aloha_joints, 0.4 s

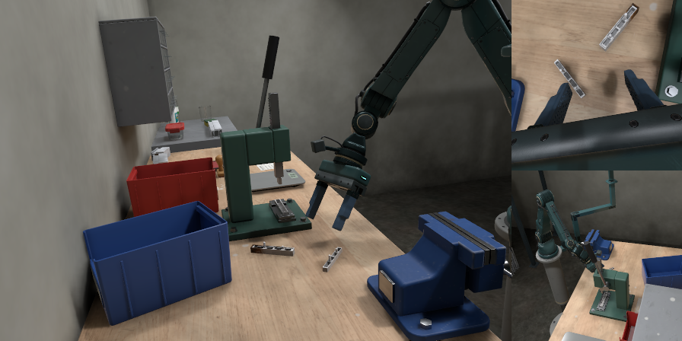R joints -11 25 127 -29 7 -47, 384 212 67, 20 53 -82, 93 -37 -1, 76. Camera 12 929 418, 58 -76 -28, -81 -58 -9
[-0.191, 0.433, 2.211, -0.509, 0.129, -0.829, 0.69]

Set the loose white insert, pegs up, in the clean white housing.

[-0.104, 0.556, 2.150, -0.804, 0.304, -1.246, 0.69]
